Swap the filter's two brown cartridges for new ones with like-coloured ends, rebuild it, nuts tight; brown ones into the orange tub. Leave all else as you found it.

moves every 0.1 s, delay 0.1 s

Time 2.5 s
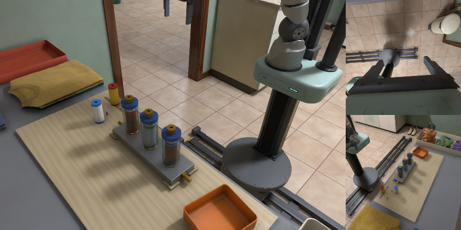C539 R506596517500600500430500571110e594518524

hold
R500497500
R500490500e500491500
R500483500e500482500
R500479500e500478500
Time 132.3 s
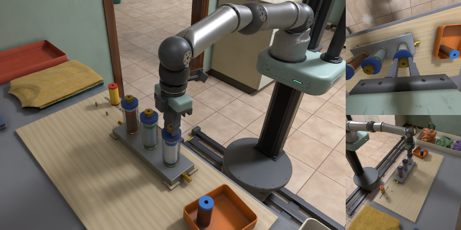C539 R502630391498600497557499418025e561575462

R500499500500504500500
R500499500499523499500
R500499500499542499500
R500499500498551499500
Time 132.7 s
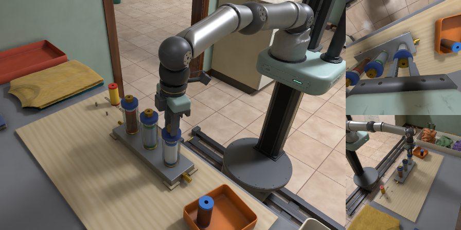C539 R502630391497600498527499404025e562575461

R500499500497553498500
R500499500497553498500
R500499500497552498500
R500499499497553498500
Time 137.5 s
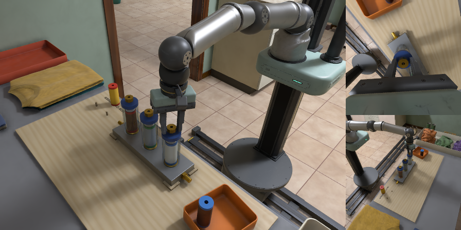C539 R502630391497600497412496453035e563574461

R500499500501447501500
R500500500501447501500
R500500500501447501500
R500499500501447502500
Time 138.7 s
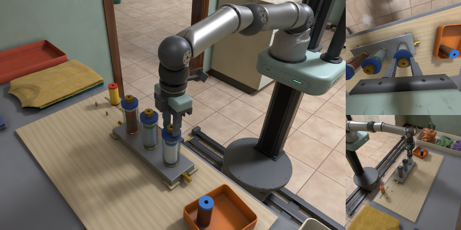C539 R502630391498600497557499418035e562575461

hold
hold
hold
R500501500500504500500
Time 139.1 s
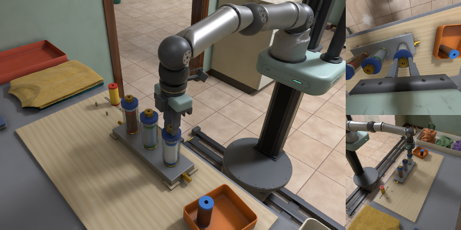C539 R502630391498600497557499418025e562575461

R500501500499522500500
R500501500499542499500
R500501500498551498500
R500501500498553498500
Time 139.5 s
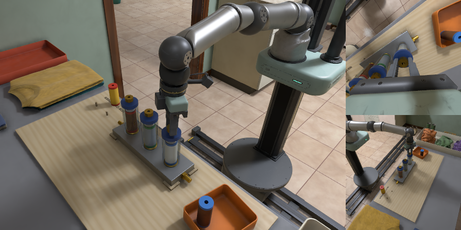C539 R502630391497600498508498400025e562575461

R500501499498553498500
R500501499498553499500
R500501499497554499500
R500501499497554499500
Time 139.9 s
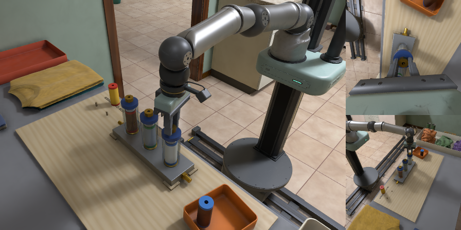C539 R502630391497600498434497425025e563575460

R500501500497553499500
R499501499498553499500
R499501499498553499500
R500501499498553499500
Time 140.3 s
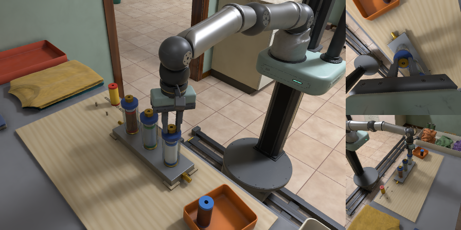C539 R502630391497600498400497505025e564575460

R500501499498553499500
R499501499498553499500
R499501499497553499500
R499501499497553498500
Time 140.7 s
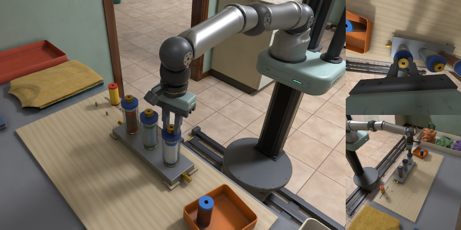C539 R502630391497600498427499569025e564574459

R499501499497553498500e498500503
R499501499497553498500
R499501499497553498500
R499501499497553498500
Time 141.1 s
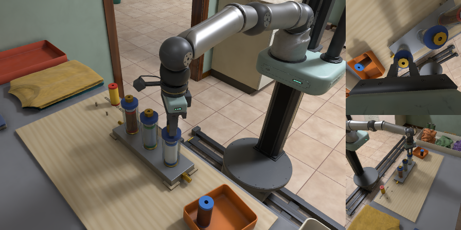C539 R502630391497600499499501600025e564575459

R499500499497553498500
R499500500497553499500
R499500500497553499500
R499500500497553499500
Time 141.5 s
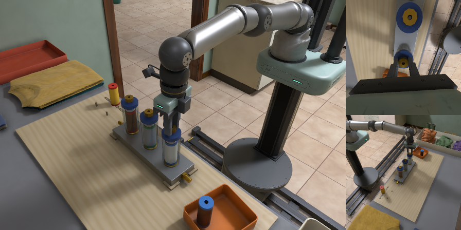C539 R502630391498600498571503570025e565575459

R499500500497553499500
R499500500498553499500
R499500500498553499500
R500500500498549499510
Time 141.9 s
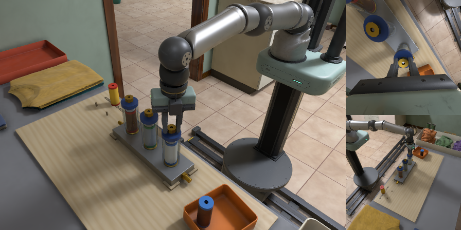C539 R502630391497600498599502488025e565574458

R500500500498530499500
R500500500499511500500
R499500499500502500500
R500500499500496500500
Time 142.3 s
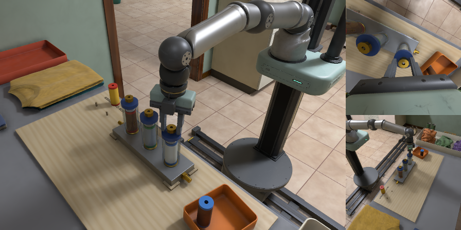C539 R502630391497600497595502470035e565574458

R500501500501477500500
R500499501501458501500
R500501500501449502500
R500499500501447502500
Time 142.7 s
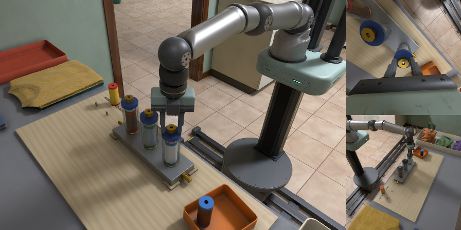C539 R502631391497600497597503523035e565573459

R500499500502447501500
R499501500502448501500
R500501500501448502500
R501499500501447502500
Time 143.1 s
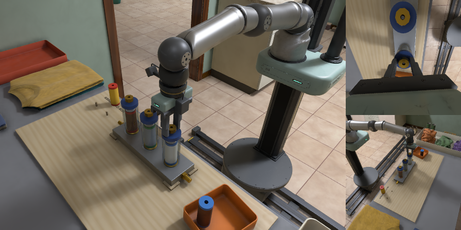C539 R502630391497600497543504590035e565573459

R500499500502447502500
R500501500502447501500
R500500501502447501500
R500500500502447501500
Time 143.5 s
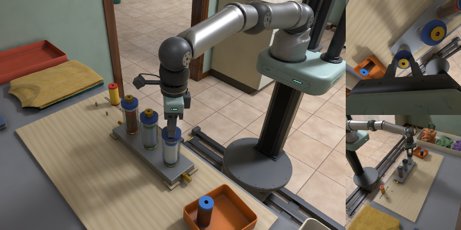C539 R502630391497600497464501593035e564574460

R500501500502447501500
R500501500502447501500
R500499500501447502500
R500500500501448502500
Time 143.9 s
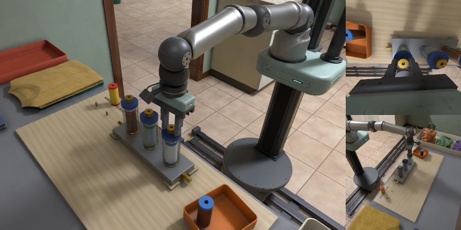C539 R502631391497600498412499548035e564574460

R500499500501448501500
R500500500502447501500
R500501500502447501500
R500500500501447501500
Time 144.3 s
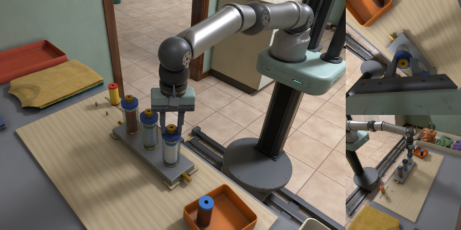C539 R502630391497600498404497471035e563575460

R500500500501447501500
R500500500501447502500
R500499500501447502500
R500500500502448502500
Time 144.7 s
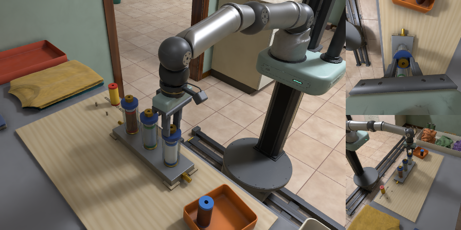C539 R502630391497600497464496407035e563574461

R500500500501447501500
R500500500501447501500
R500500500501448501500
R501500499501451501500
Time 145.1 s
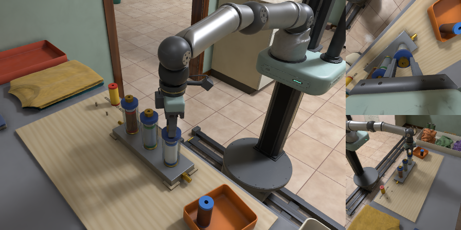C539 R502630391498600497532498405035e562575461

R500500500501469501500
hold
hold
R500500499500500500500
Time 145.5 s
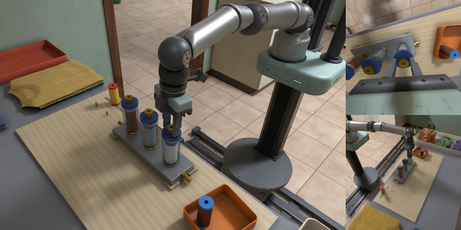C539 R502630391498600497557499418035e562575461

hold
hold
R500501500500500500481
hold
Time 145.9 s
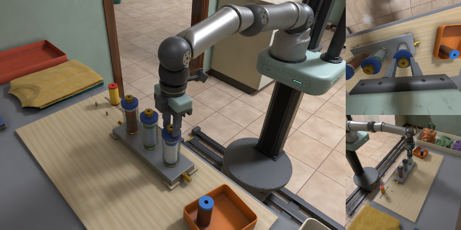C539 R502630391498600497557499418025e562576461

hold
R500500500
R500500500500504500500
R500500500499522500500e496497503
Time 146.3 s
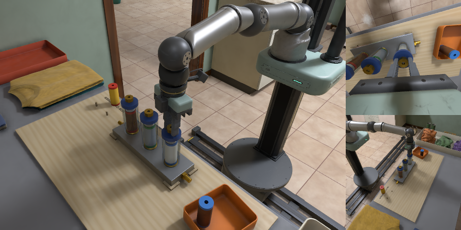C539 R502630391498600497555499417025e562576461

R500500500498541499500
R500500500498549499500
R500500500498551498500
R500500500497551498500
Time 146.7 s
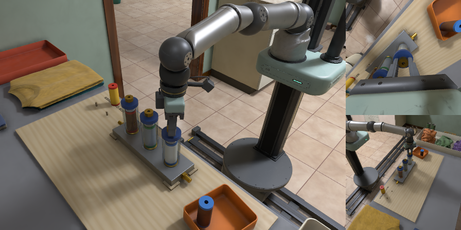C539 R502631391497600498490498400025e562576461

R500500500497551499500
R500500500497552499500
R500500499497552499500
R500500499498552499500
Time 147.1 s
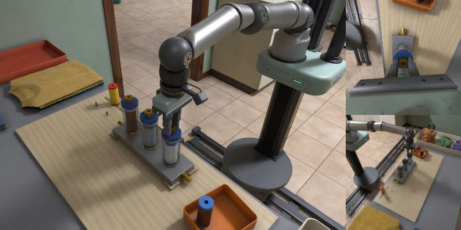C539 R502631391497600498424496436025e562574461

R500500499498551499500
R500500499497551499500
R500500499497551499500
R500500499498551499500
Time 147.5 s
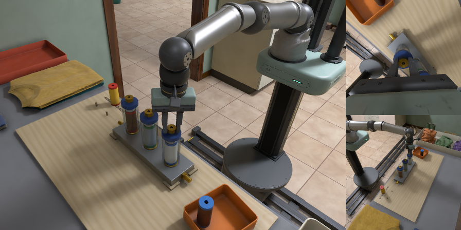C539 R502631391497600498400497508025e563574461

R499500499498551499500
R499500499498551498500
R499500499498551498500
R499500499497551499500
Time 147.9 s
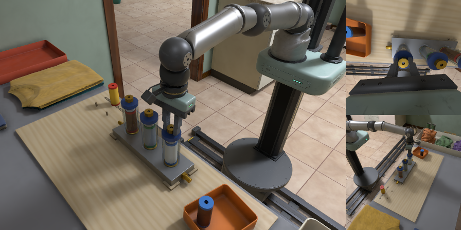C539 R502631391497600499442499581025e564576459

R499500499497550499500
R499500500498543499500
R499500500498536499500
R499500500497533499500
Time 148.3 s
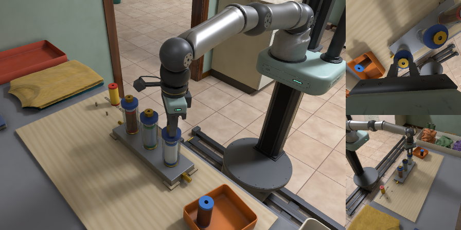C539 R502631391497600499500501600025e564574459

R499500500497532499500
R499500500498533499500
R499500500498533499500
R499500500498533499500
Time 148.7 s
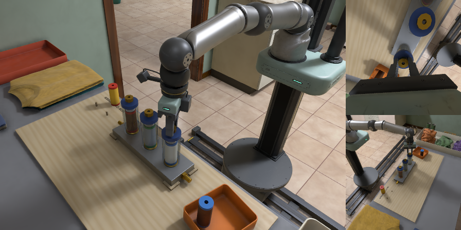C539 R502631391497600499546503589025e565574459

R499500500498533499500
R499500500498533499500
R499500500498531499500
R499500500498520499500
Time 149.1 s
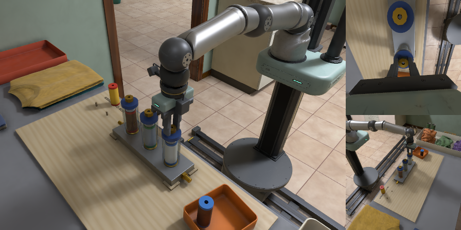C539 R502631391498600498580503560025e565575458

hold
R499500500499503500500
hold
R499500500500502500517
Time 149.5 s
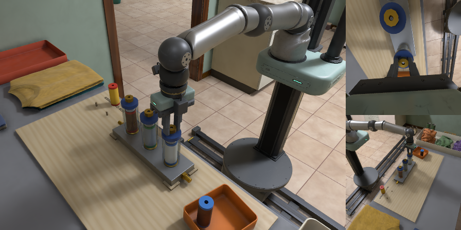C539 R502631391498600498581503558025e565575459

hold
hold
hold
R500498500499500501500
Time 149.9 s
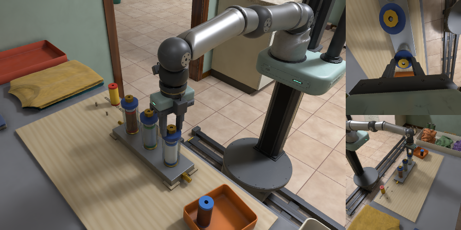C539 R502631391498600498582503557042e565576458

R500489500
R500477500499500501500
R500473499498500501500
R500474500498500502500
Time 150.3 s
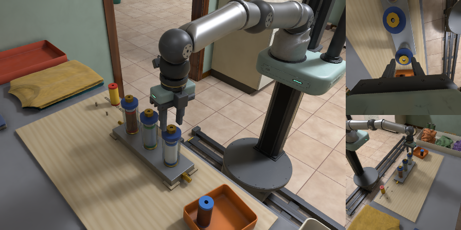C539 R502623390496600496582505557042e565570459

R500484501
hold
hold
hold
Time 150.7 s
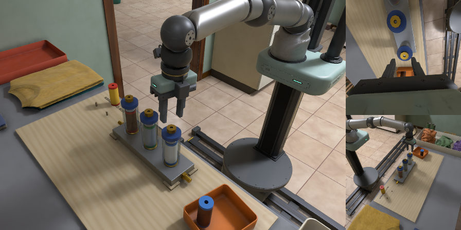C539 R502619391495600495582507557042e566567460

B500499500
R500500500 B500491500
B500478500
B500463500
B500452500
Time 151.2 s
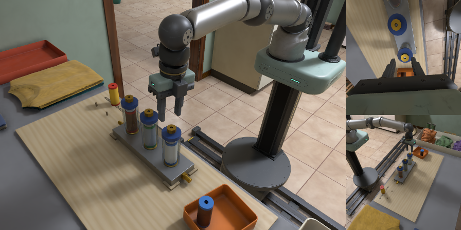C539 R498619395495600495582507557042e560567466

B500445499
B500444499
B500447500
B500455500
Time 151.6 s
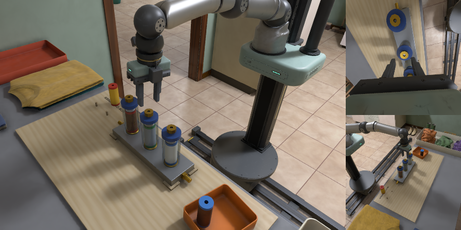C539 R481619413495600495582507557042e543567484

B500468500
B500483500
hold
hold
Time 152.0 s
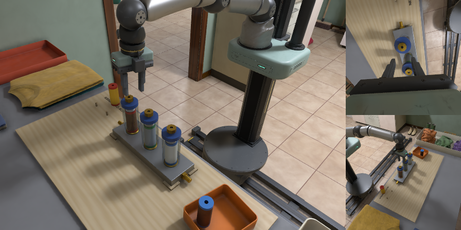C539 R472619422495600495582507557042e537567491

hold
hold
hold
hold
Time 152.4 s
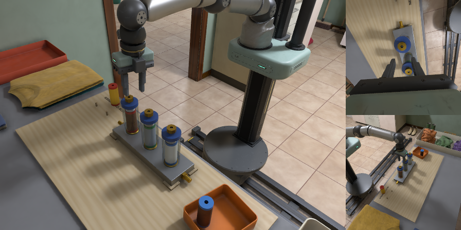C539 R473619421495600495582507557042e537567490

R493505507500503499500
R487511514501507499500
R487517515501511498500
R491521511501513498500
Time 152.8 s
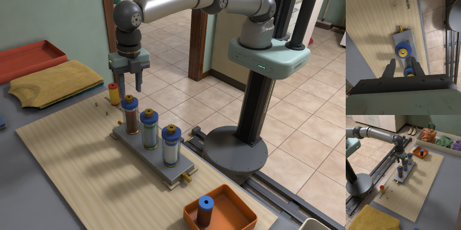C539 R469623425497600496587505549042e535569492

R494521506501512499500
R498517502501509499500
R501510500
R500503500500501500500
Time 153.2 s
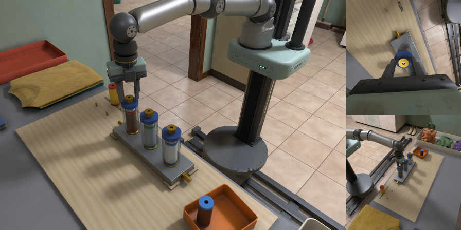C539 R467630427498600498593503537042e533573492

hold
hold
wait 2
R501500499
hold
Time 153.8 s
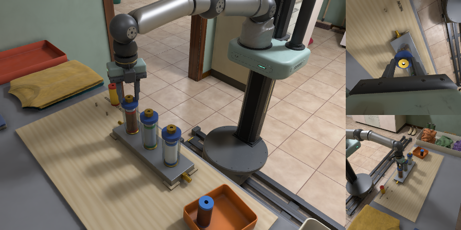C539 R467630427498600498593503537042e533573492

R501499499
hold
R500500500
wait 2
R500501500
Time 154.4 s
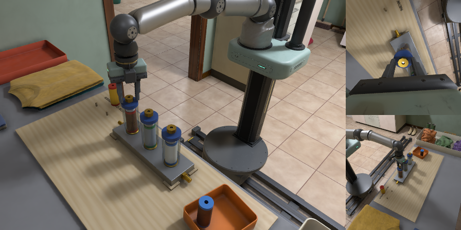C539 R468630427498600498593503537042e533573492

R500501500500500500474
hold
hold
hold
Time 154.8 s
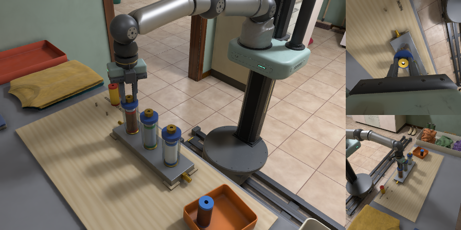C539 R468630427498600498593503537025e533573492

R500500500500488500500
R500500500501466501500
R500500500501451501500
R500500500502447501500
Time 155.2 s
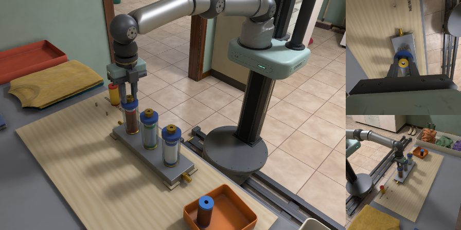C539 R468630427499600497561503579025e533573492

R500500500502446502500
R500500500501445502500
R500500500501445502500
R500500500501446502500
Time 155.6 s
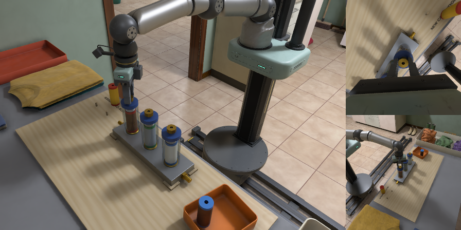C539 R468630427498600498493502600025e532573493

R500500500501446502500
R500500500502446502500
R500500500502446502500
R500500500502446502500
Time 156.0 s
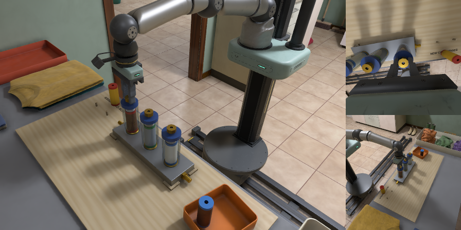C539 R468630427498600497416500555025e532573494

R500500500502446502500
R500500500502446502500
R500500500502445502500
R500500500502445503500
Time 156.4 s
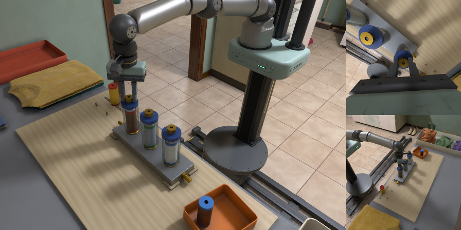C539 R468630427499600497401499486025e531574494

R500500500502446503500
R500500500501446503500
R500500500501446502500
R500500500501446502500
